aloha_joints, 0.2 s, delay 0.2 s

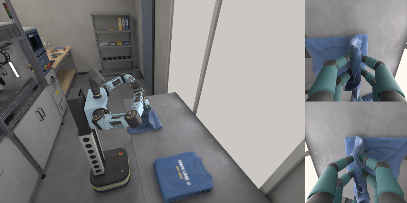R joints 112 36 -92 113 92 -88 -103, 458 -82 1028, 31 0 -95, -95 0 -31, 1, tips 18 -7 131, 19 11 131, -19 13 130, -19 -4 131. L joints 102 36 -82 114 -93 96 78, 451 82 1028, 31 0 -95, 95 0 31, 1, tips 18 8 131, 19 -10 131, -19 -6 132, -19 11 131. Torso joints 639. Base. Camera 234 -1063 1810, 22 80 -56, 96 -26 1
[1.788, 0.622, -1.439, 1.996, -1.617, 1.671, 1.368, 0.01, 0.018, 0.008, 0.131, 0.019, -0.010, 0.131, -0.019, -0.006, 0.132, -0.019, 0.011, 0.131, 1.951, 0.620, -1.614, 1.968, 1.612, -1.542, -1.797, 0.01, 0.018, -0.007, 0.131, 0.019, 0.011, 0.131, -0.019, 0.013, 0.130, -0.019, -0.004, 0.131, 0.639, 0.000, 0.000, 0.000]

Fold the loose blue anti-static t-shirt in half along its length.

[1.790, 0.630, -1.440, 2.028, -1.613, 1.671, 1.393, 0.00, 0.018, -0.020, 0.112, 0.019, 0.030, 0.100, -0.019, 0.035, 0.097, -0.019, -0.029, 0.101, 1.952, 0.629, -1.612, 2.002, 1.612, -1.543, -1.773, 0.00, 0.018, 0.021, 0.112, 0.019, -0.030, 0.101, -0.019, -0.024, 0.104, -0.019, 0.034, 0.099, 0.639, 0.000, 0.000, 0.000]
